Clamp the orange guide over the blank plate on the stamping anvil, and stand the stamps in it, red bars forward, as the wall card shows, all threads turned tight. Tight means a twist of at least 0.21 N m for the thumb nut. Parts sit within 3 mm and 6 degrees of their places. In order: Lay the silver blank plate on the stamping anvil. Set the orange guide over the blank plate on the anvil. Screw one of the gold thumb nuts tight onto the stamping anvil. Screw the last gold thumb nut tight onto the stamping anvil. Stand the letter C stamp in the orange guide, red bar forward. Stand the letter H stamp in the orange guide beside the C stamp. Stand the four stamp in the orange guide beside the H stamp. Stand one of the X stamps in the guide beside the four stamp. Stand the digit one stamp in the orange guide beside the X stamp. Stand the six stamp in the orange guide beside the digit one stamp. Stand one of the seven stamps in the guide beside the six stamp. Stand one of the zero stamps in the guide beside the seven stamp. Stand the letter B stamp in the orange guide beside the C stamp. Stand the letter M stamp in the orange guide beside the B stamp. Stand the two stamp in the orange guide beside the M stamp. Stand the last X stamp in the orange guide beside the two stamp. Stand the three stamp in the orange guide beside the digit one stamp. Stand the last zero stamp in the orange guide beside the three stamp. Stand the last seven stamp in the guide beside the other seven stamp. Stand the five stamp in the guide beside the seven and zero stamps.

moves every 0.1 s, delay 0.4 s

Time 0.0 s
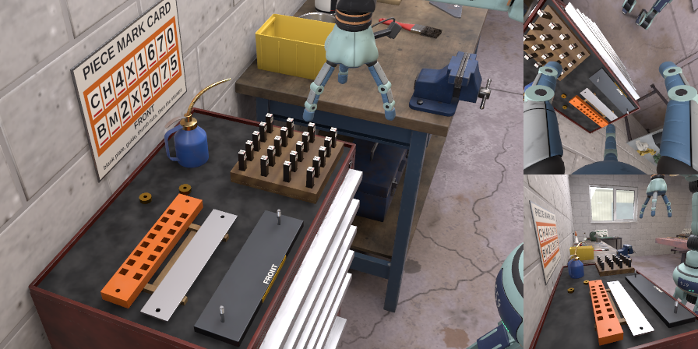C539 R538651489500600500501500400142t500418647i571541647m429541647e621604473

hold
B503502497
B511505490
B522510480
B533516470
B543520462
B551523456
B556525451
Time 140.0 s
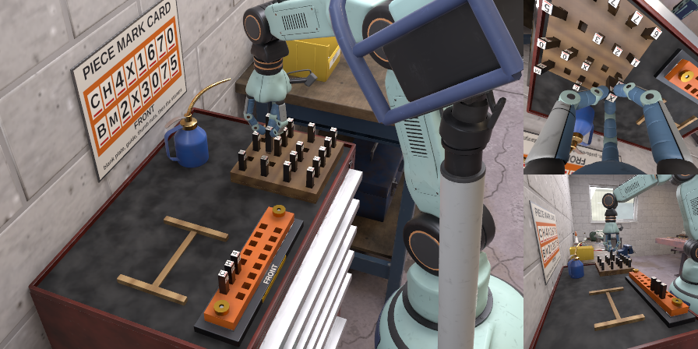C539 R501694530500600499462499407011t500488646i513506646m487506646e555606469

R490500448
R490500447
R490500449i490497495m510498496
R490500448
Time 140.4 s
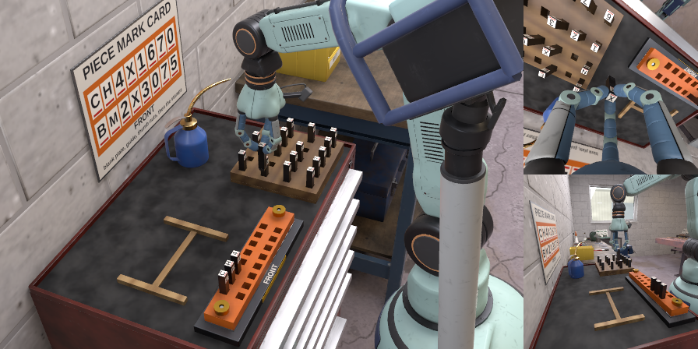C539 R498692509500600500462500407011t500488646i513506646m487506646e561602459

R490500448
R490500447498499501500
R490501449t500502499
R491504453
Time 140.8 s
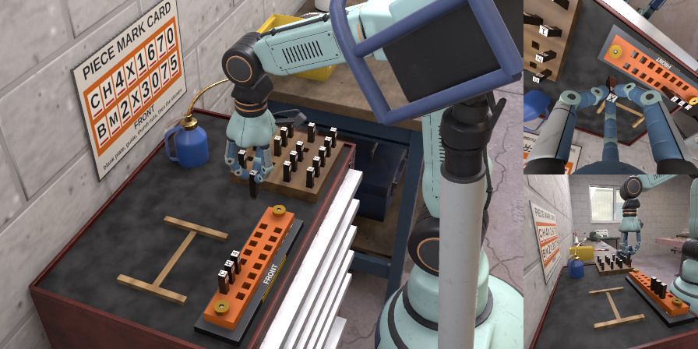C539 R494692486500600500462500407011t500488646i513507646m487507646e568601454

R493513465m511498496
R495520477
R497518489
R499513497m510499495
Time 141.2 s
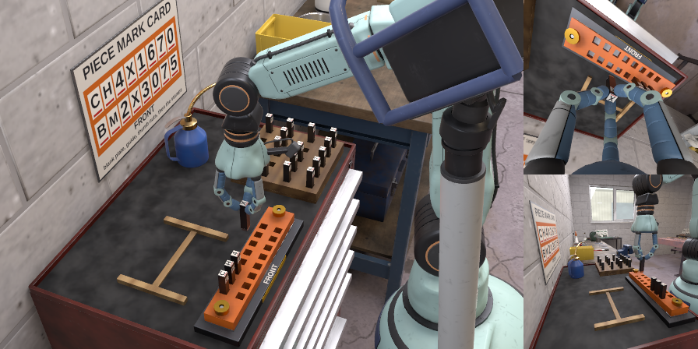C539 R490692464500600500463499407011t500488646i513507646m487507646e572600453

hold
R501501500i489498495
Rt500501499
R500500500
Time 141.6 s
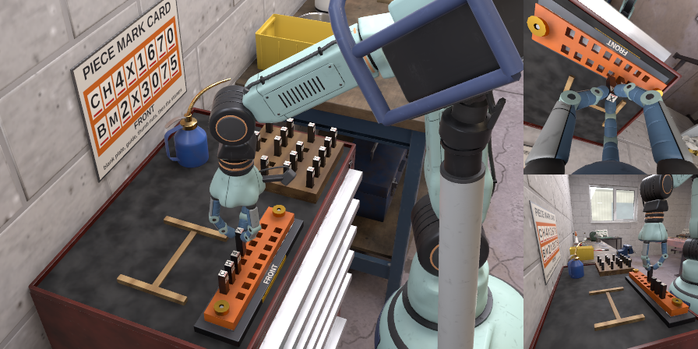C539 R489699455500600499463499407011t500488646i513507646m487507647e568601454

hold
hold
hold
R500502501499500500500
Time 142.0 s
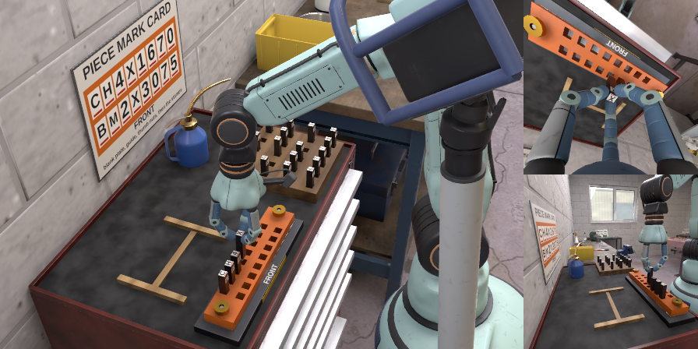C539 R489700455500600498463498407011t500488646i513507646m487507646e568601454

R501505502498500500500
R501509502498499500500
R501511501
R500512500t500501500
R500511500
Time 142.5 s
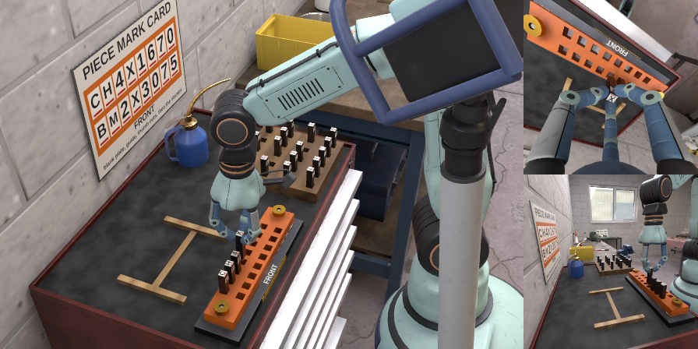C539 R489701456500600497463497407011t500488645i513507646m487507646e568601454

R500509500
R500506500
hold
hold
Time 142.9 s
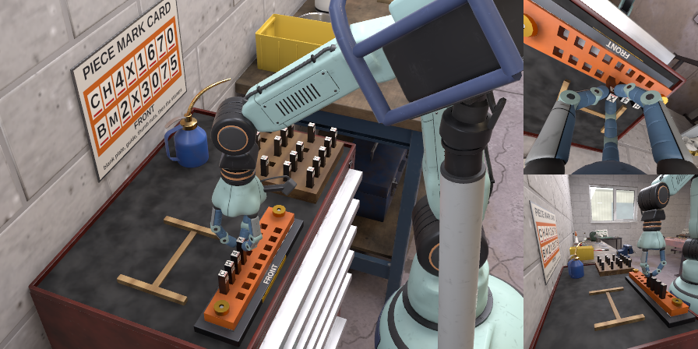C539 R489706456500600496464496407012t500488646i513507646m487507646e565601454

Ri492498497m508499497
Rt500501500i497499499m503500499
Rt500499500i501501500m499501500
R500498500t500496500i503502500m497502500
R500492501
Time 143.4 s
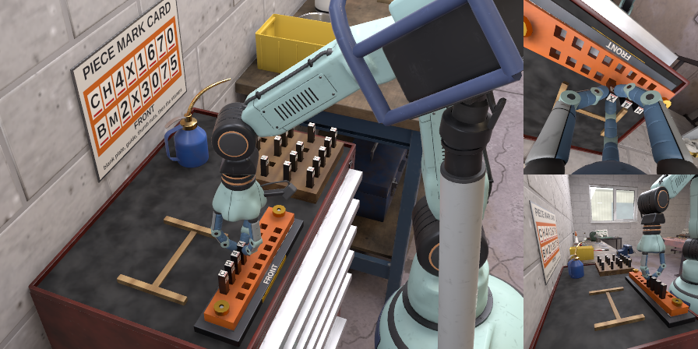C539 R489708456500600496464496407011t500488646i512507646m487507646e564601454

R501486503
R505487512t500498500m500500499
R509492524m501500500
R512496536500501500500t500498501m500500501
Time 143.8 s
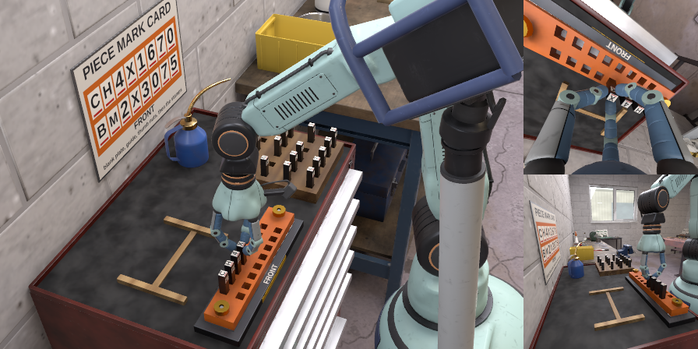C539 R489706456500600496464496407017t500485646i515509647m485509646e565601454

R516499544501501500500m500500501
R518501548
R517501548502501499500
R517501549
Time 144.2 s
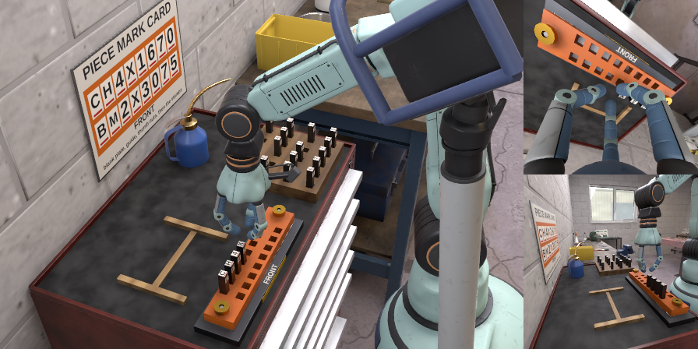C539 R492702466499600496463496407019t500483646i516509647m485509646e569601453

R518501549
R518501548502500499500
R517501547
R516501546502501499500
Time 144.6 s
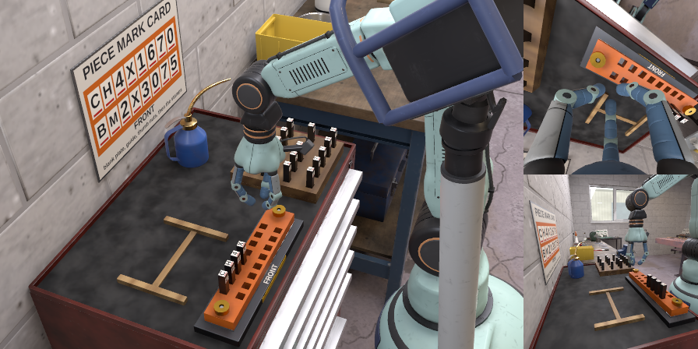C539 R499702487499600496462496407020t500482647i516509647m485509647e569601453

R516502544
R513506537
R510508529
R506510517
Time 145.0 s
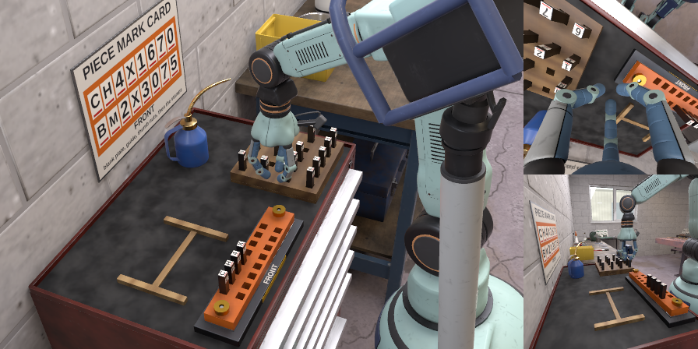C539 R506703505500600497462497407020t500482647i516509647m485509647e566601456

R503509507
R501505502
R500501501501500500500
hold
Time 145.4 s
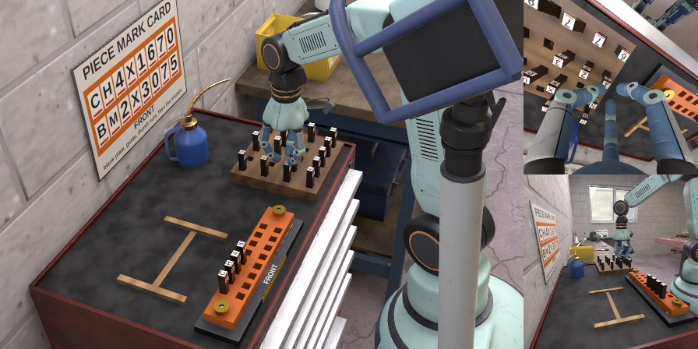C539 R511706521500600498461498408020t500482647i516509647m485509647e560603463

hold
hold
R500506500501499500500t500506500i496497500m505497500
R500512500
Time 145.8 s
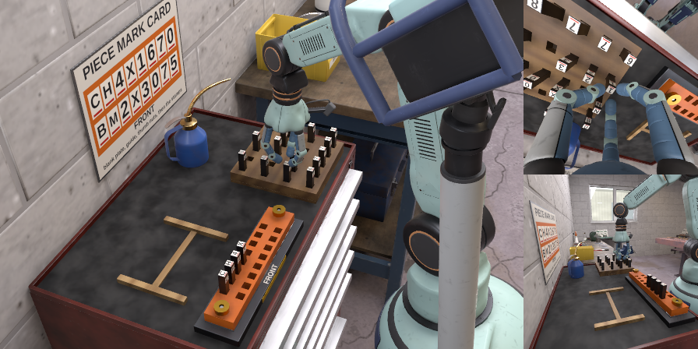C539 R511707521500600499461499408020t500482647i516509647m485509647e560603463

R500512499t500506500i495497500m505497500
R500508500t500506500i499500500m501499500
R500505500t500503498i494498497m506498497
Rt500505497i490496495m511495494
Ri489495494m512495494
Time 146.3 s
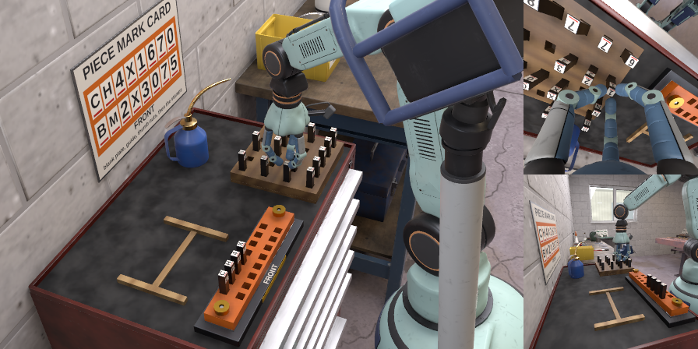C539 R511710521500600500462500407014t500486647i514508647m487507647e559604464

R500499500
R500490500i489497495m511497495
R500479500i490498496m510497495
R499466497
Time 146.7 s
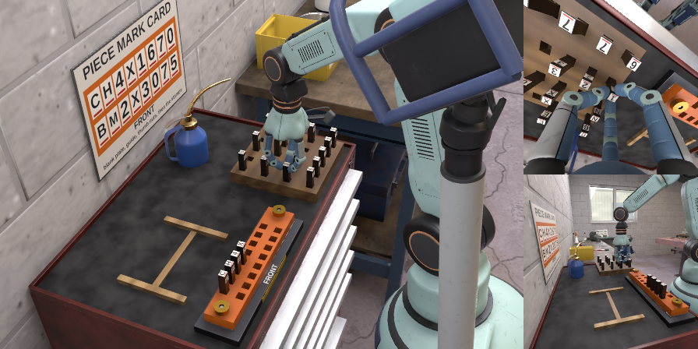C539 R511712521500600500462500407010t500489646i513507647m488506647e559604465

R497459493m511498495
R493465481
R488476468t500503498
R484487456
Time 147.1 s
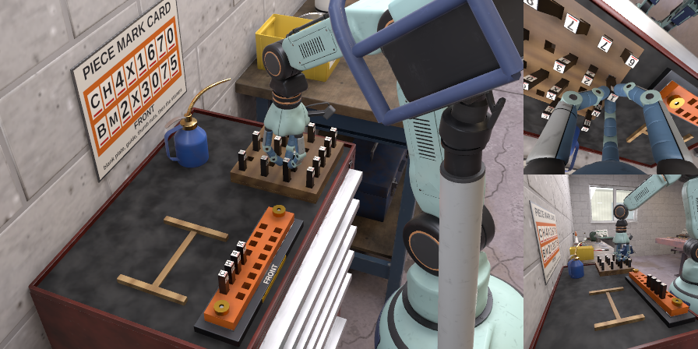C539 R511707521500600500462500407010t500490646i513506647m488506647e560603463

R482496450i489498495
R482499448
R482500447498499501500t500502499
R481501448
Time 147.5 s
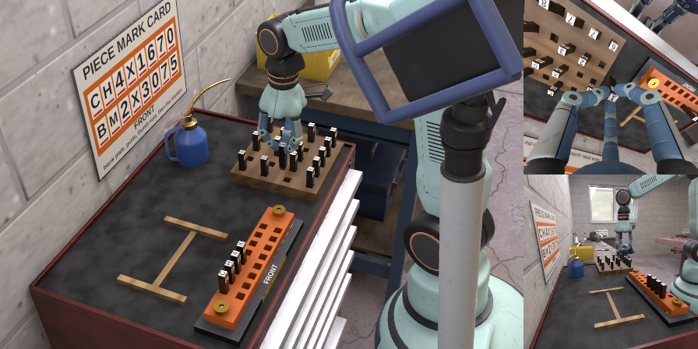C539 R508693513500600500462500407010t500490646i513507647m488506647e567601455

R481501447
R481501449
R482504452
R487512463
